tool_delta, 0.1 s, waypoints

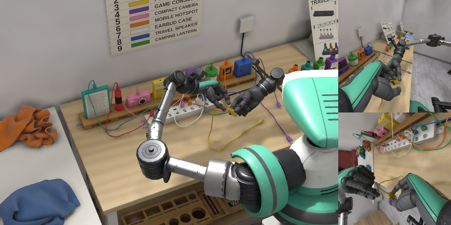R 247 1163 1286, -52 -1 -86, -58 74 34, 4, tips 16 33 124, 16 59 126, 7 45 63, -10 43 56, -22 42 51. L 209 1115 1270, 63 68 -37, -51 1 -86, 12, tips 15 -28 125, 15 -66 125, 7 -44 74, -10 -41 66, -21 -39 59. Base. Camera 1324, 0 67 74, 100 -1 0

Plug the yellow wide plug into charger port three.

R500500500499498500496t501511497i501489496m500500500r500499500l501499501 L500499501500500500499t500500500i500500499m500500500r500500500l500500499 B500500500
